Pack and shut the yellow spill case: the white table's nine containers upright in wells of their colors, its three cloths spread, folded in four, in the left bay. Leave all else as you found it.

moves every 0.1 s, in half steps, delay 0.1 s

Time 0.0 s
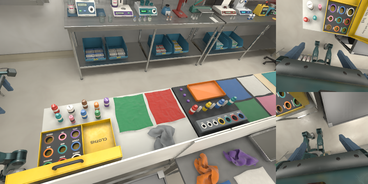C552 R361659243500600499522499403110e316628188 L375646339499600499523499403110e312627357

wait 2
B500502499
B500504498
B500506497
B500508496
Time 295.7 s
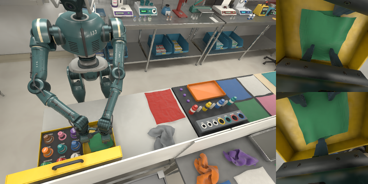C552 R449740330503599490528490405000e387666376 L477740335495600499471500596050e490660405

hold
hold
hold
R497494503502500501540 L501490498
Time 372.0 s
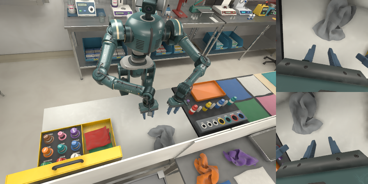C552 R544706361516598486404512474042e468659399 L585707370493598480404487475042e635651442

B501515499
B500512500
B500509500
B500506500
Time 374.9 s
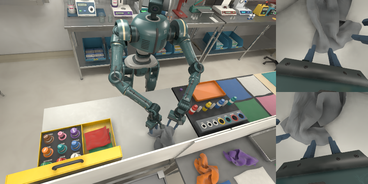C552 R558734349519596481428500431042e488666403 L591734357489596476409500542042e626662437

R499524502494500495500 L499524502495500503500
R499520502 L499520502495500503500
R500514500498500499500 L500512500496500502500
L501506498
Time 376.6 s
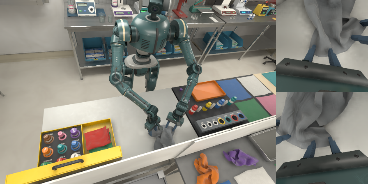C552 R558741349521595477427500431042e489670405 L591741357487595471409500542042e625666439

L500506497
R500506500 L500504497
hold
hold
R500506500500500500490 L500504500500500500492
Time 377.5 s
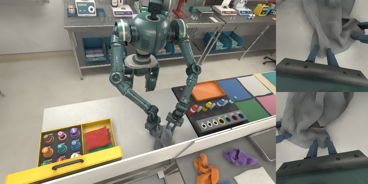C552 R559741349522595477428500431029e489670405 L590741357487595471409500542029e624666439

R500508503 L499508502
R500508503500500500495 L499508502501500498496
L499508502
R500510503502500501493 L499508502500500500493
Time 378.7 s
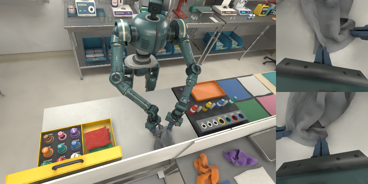C552 R560741350522595476427500431003e489670406 L589741357487595471410500543003e624666439

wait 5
R500510503502500501497 L500508500500500500497
hold
hold
R500510500503500500504 L502508501502500501504
hold
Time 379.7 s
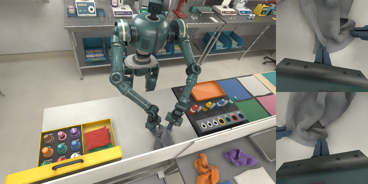C552 R560741350522595476427500431002e489670406 L589741357487595471410501543002e624666439

hold
L502510501501498498500
hold
hold
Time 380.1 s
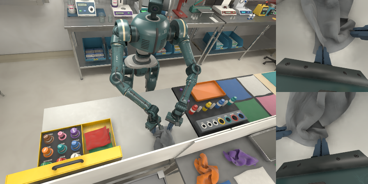C552 R560741350522595477427500431003e490670406 L589741357487595471409500542003e624666439

R499500502 L500500503
R499490502 L502488504503500500500
R497474503501504498500 L502474504503496503500
R496462505503510497500 L502464507502488504500
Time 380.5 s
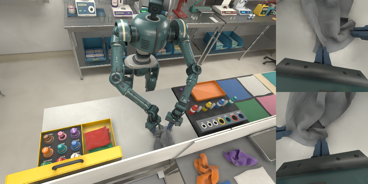C552 R560740350522595478427500431003e489670405 L589740357487595471409500542002e625666439

R496456505501514496500 L501460508500482506500
R495456503502516494500 L502456507500478506500
R495456506505516494500 L502454507502476507500
R495458506505516494500 L502456507502476507500
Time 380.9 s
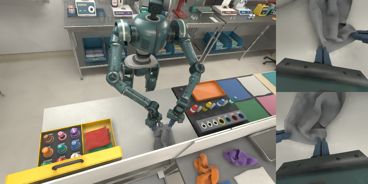C552 R559731351523595477421504438003e484668404 L590732359487595471405496531002e630663440

R496468505503514497500 L500466506500480506500
R497478503501510498500 L500478503499486504500
R500490500501504498500 L502490501
R500498500
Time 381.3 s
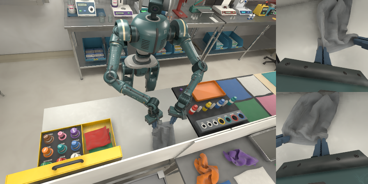C552 R558724352523594477416508447003e481666404 L590724360487594469402492517002e634661441

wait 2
R500500500
hold
R500492500500504500500 L499494502500496500500
R499478502501508498500 L500482503502490501500
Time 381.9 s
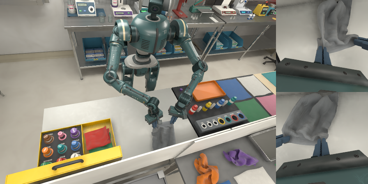C552 R558724352524594477416508447003e481666404 L590724360487594469402492516002e635661441

R496458505503514497500 L500464503500482503500e511478496
R495440506504522495500e485476490 L500450506502474504500e513474498
R495430506505526494500 L502442507503470505500
R495426506505526494500 L502440507503470505500
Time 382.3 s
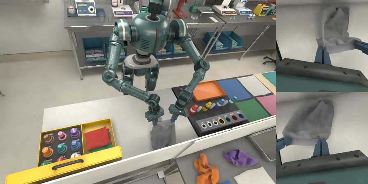C552 R558717353523594477412510454003e479663402 L590718361488594468401490506002e637657441

R494428508504524495500 L500440506502470504500
R495428509503518497500 L499442507502468504500
R495428509503512497500 L501436508502474504500
R494426510501506496500 L501428511499486504500
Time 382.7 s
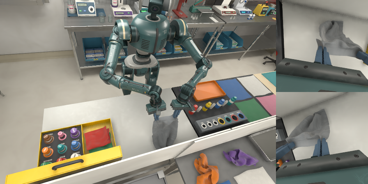C552 R556699355523594475405516472003e477658401 L590704363492594468403485480002e638653440

R492426512500502494500 L500418513497496503500e519464503
R494426513 L497416516497498503500e519460503
R495424512498500496500e492462491 L498416514497500503500
R497426510 L501416514497500503500
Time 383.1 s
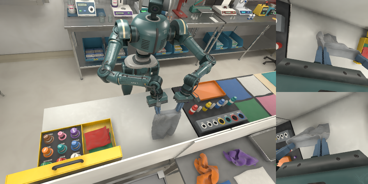C552 R555683358525593475405519475003e474653399 L589687365492594466405482474002e642646441

R495426509498500499500 L498414514496500502500
R497426510497500500500 L498416512
R496436507496500499500 L499428510498498499500
R498454506 L499448507498498499500
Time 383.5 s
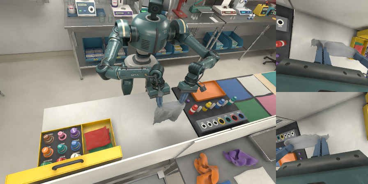C552 R554669360527593473405520475003e474645398 L589670368490593463405480475002e644638441

R497474503 L499470504
L502488501
hold
hold
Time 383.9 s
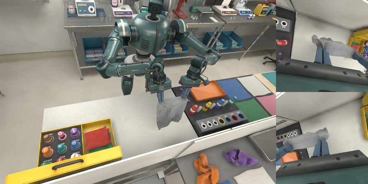C552 R554660361528592472406520474003e474642397 L589660370491592463405480474002e643634440

hold
hold
hold
hold
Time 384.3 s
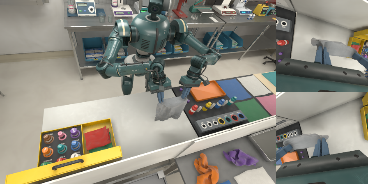C552 R554660361528592472406520474003e474642397 L589660369491592463405480474002e643634440

hold
hold
hold
hold
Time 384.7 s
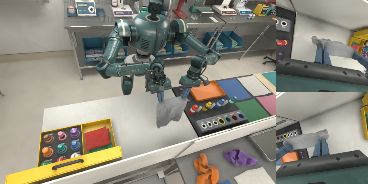C552 R554660361528592472406520474003e474642397 L589660369491592463405480474002e644634440

hold
hold
hold
hold
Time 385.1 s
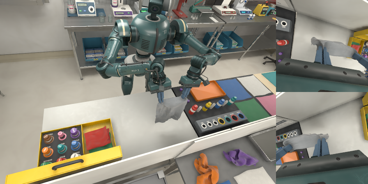C552 R554660361528592472406520474003e474642397 L589660369491592463405480474002e644634440

hold
hold
hold
hold
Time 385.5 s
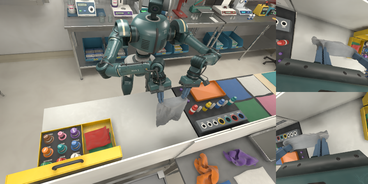C552 R554660361528592472406520474003e474642397 L589660369491592463405480474002e644634440

hold
hold
hold
hold
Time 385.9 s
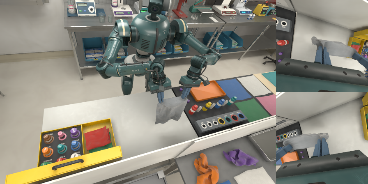C552 R554660361528592472406520474003e474642397 L589660369491592463405480474002e644634440

hold
hold
hold
hold
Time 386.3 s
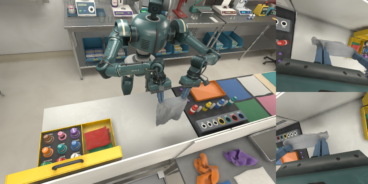C552 R554660361528592472406520474003e474642397 L589660369491592463405480474002e644634440

hold
hold
hold
hold
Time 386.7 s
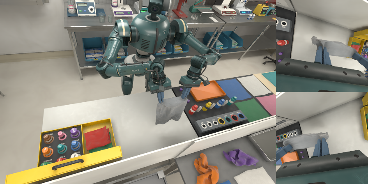C552 R554660361528592472406520474003e474642397 L589660369491592463405480474002e644634440

hold
hold
hold
hold
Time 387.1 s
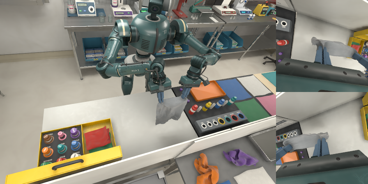C552 R554660361528592472406520474003e474642397 L589660369491592463405480474002e644634440

hold
hold
hold
R501510496 L502510494
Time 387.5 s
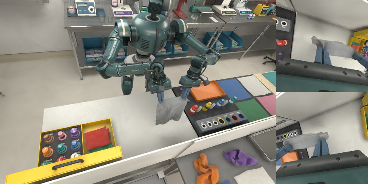C552 R554660361528592472406520474003e474642397 L589660369491592463405480474002e644634440

R503524490499502502500 L503524490
R504542485 L504540485498500499500
R503552487 L503550487
R500556497 L501558498
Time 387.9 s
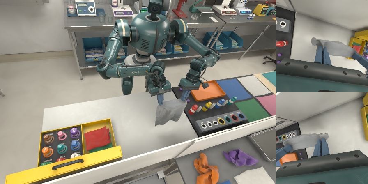C552 R554665359527592472405520475003e475644397 L590665367491592462405480474002e643637440

R497554510 L498556512497500500500e514526514
R493552523 L496552523e517524517
R491550532497500500500 L493550530e517522517
R490546533 L492546535
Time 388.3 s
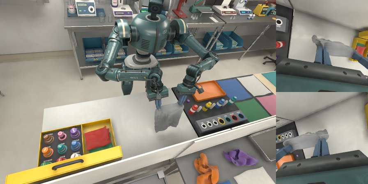C552 R554677361527592471405520475003e472651399 L589677369491592461405480475002e645643443

R489542538 L490544539498500499500
R489540541498502499500 L489540541
R488540542 L491540542497498500500
R488540542497500500500e477518515 L489540543
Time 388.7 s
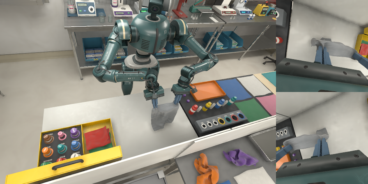C552 R552687369527591470405520475003e467657402 L587687377492591460405480475002e648648446

R488540542e477516515 L489540543498500499500
R488538542e477516515 L489538543498500499500
R487538544500502500500 L489538543
R487536544497502500500 L489538543
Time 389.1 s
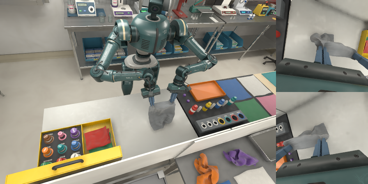C552 R549695378527591468405520474003e462661406 L584696387492591458405480475002e651653450

R488536542 L491536542498500499500
R491528532 L493526533
R493518520 L496518523
R497508510 L499510510
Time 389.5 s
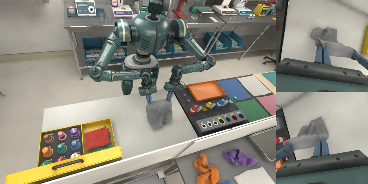C552 R547703387527590467405519475003e458665409 L582703395492590457405480475002e652657454

R497504503500500500500
hold
R498500499
hold
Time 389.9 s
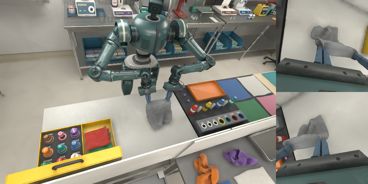C552 R547704388528590467405520475003e457665410 L582704397492590458405480475002e652658454

R499502502 L500500503
R496510507 L498508509
R494520519 L494520519
R493530530503500503500 L493530530503500500500
R490538539 L489538541506500500500
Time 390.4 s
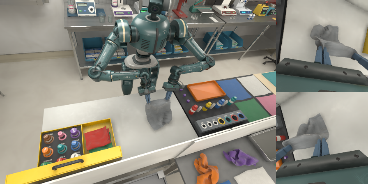C552 R546706390528590467405520475003e457667411 L581706399492590458405480475002e652659455

R489542541502500504500 L488542542
R489544541502500504500 L486542541504500498500
R489544541505500504500 L488542542504500498500e495518506
R489544541505500504500 L488542542505500497500
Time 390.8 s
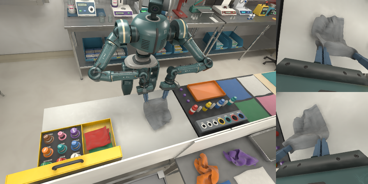C552 R544715399525592469405518475003e455671414 L579715407493592460405482474002e652665458

R491544542503498505500e498514512 L488544542507500498500
R491542542503498505500 L489544541507500498500
R489544541505500507500 L489544541505502497500
R489544541505500507500 L489544541507502495500
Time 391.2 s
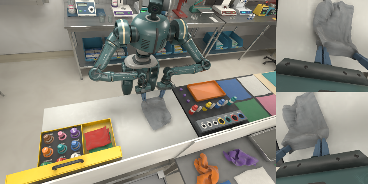C552 R542725408522593472404515474003e455675417 L576725416495593465405485474002e650669459

R488544542505500510500 L489544541510500495500
R489542543505500510500 L488542542511500493500
R488542545508498512500 L488540545512500492500
R488538545510498513500 L488538545514500493500
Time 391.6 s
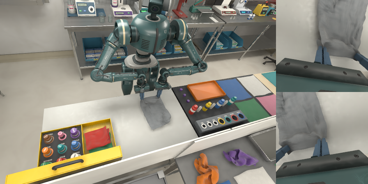C552 R539734417516596475404510475003e456680421 L573734425498596471404490474002e646675461

R490528536508500512500 L492528535512502495500e484512494
R493516523505500510500 L493516523510502495500
L498506512
R499502504
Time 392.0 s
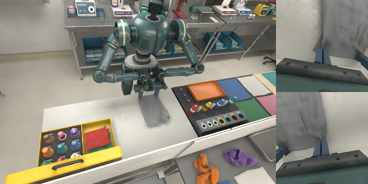C552 R537741425508598481403503474003e459684422 L571741433502598479403497474002e643678460

L500500500
R500500500
hold
hold
hold
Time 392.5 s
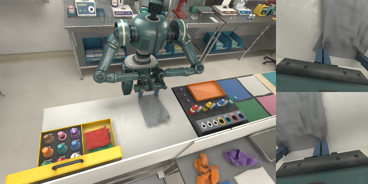C552 R537741425508598481403502474003e459684422 L571741434503598480403497474002e643678460

R500502500 L500502500
hold
R500502500 L500502500
R500502500 L500502500
R500502500500500500510 L500502500500500500510
R498500499500500500505 L503500500500500500505
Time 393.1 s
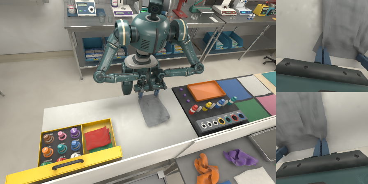C552 R537741425508598481403502474003e459684423 L571741434503598480403497474002e642679460

R496498499500500500503 L504498501500500500504
R496498499 L504498501500500500497
R496500499500500500506 L504500501500500500504
R496502499 L504502501
